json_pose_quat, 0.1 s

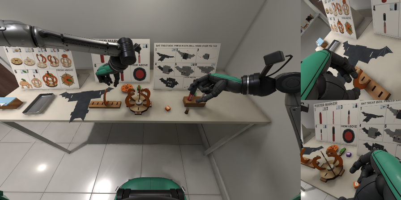R 422 -173 218, -12 75 -65, 99 17 1, 34, tips 15 13 124, 15 81 125, 7 43 74, -10 40 66, -22 39 59. L 537 188 178, 6 13 -99, -41 -90 -14, 16, tips 15 -31 124, 24 -62 125, 6 -62 125, -10 -40 66, -21 -39 59. Base. Head 0 40. Camera 142 0 487, 68 0 -74, 0 -100 0
{"right": {"position": [0.422, -0.173, 0.218], "rotation": [0.318, -0.585, -0.694, -0.273], "gripper": 0.034, "thumb": [0.015, 0.013, 0.124], "index": [0.015, 0.081, 0.125], "middle": [0.007, 0.043, 0.074], "ring": [-0.010, 0.040, 0.066], "little": [-0.022, 0.039, 0.059]}, "left": {"position": [0.537, 0.188, 0.178], "rotation": [0.070, -0.975, 0.212, -0.013], "gripper": 0.016, "thumb": [0.015, -0.031, 0.124], "index": [0.024, -0.062, 0.125], "middle": [0.006, -0.062, 0.125], "ring": [-0.010, -0.040, 0.066], "little": [-0.021, -0.039, 0.059]}, "base": [0.000, 0.000, 0.000], "head": [0.000, 0.693]}

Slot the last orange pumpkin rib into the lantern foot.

{"right": {"position": [0.422, -0.173, 0.219], "little": [-0.021, 0.039, 0.059]}, "left": {"position": [0.542, 0.219, 0.173], "rotation": [0.090, -0.992, 0.086, -0.009], "gripper": 0.015, "index": [0.025, -0.062, 0.125]}, "head": [0.002, 0.692]}
